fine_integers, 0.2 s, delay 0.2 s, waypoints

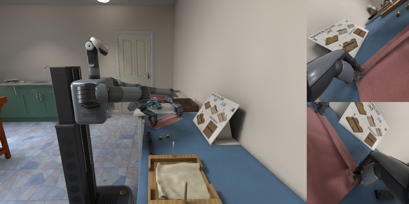R 414 208 24, 12 -16 -98, 91 -37 17, 0, tips 16 38 123, 24 50 125, 6 52 126, -13 48 121. L 662 416 25, 19 -24 -95, -54 79 -30, 0, tips 17 -38 124, 24 -54 125, 6 -52 126, -13 -48 121. Base. Camera 369 -917 502, 4 97 -25, 100 -4 0
41405,20811,2374,24411,16360,148,0,1648,3800,12301,2376,5049,12495,560,5215,12550,-1265,4783,12050,66195,41578,2463,-8881,28671,-4381,0,1714,-3849,12375,2408,-5388,12529,560,-5238,12552,-1263,-4780,12097,0,0,0

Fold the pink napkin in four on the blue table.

42071,19781,1994,24470,16367,159,0,2103,6726,10861,2178,2865,11400,560,4109,11947,-1264,4798,12091,66948,40519,1983,-8926,28551,-4655,0,2167,-7170,10728,2209,-3310,11550,560,-4011,11881,-1268,-4843,12089,3,0,6
